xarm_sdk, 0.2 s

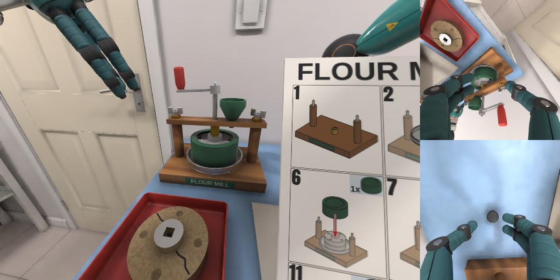R 449 -372 872, 0 -1 -100, -92 40 0, 43, tips 0 -31 146, 12 30 147, -12 30 147. L 488 62 1057, 16 -40 -90, 93 37 0, 55, tips 0 36 146, 12 -36 147, -12 -36 146. Base. Head -14 24. Camera 198 -23 1066, 88 -23 -41, -25 -97 0
right.set_servo_cartesian([448.9, -371.6, 871.8, -179.9, -0.9, -113.3])
right.set_gripper_position(292)
right.move_thumb(0.0, -30.9, 145.6)
right.move_index(11.5, 29.6, 146.6)
right.move_middle(-11.5, 29.6, 146.8)
left.set_servo_cartesian([487.5, 62.2, 1056.7, 179.9, 25.4, 111.6])
left.set_gripper_position(371)
left.move_thumb(0.0, 36.3, 145.6)
left.move_index(11.5, -35.8, 146.8)
left.move_middle(-11.5, -35.7, 146.5)
base.move(0.0, 0.0, 0.0)
head.move(-14.4, 24.1)

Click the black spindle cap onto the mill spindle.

right.set_servo_cartesian([444.2, -373.8, 858.9, -179.9, -0.9, -113.3])
right.set_gripper_position(293)
right.move_thumb(0.0, -30.6, 145.6)
right.move_middle(-11.5, 29.6, 146.7)
left.set_servo_cartesian([487.5, 62.1, 1056.6, 179.9, 25.4, 111.6])
left.set_gripper_position(370)
left.move_thumb(0.0, 36.6, 145.6)
left.move_index(11.5, -35.9, 146.8)
left.move_middle(-11.5, -36.0, 146.4)
base.move(-0.2, 0.1, 0.0)
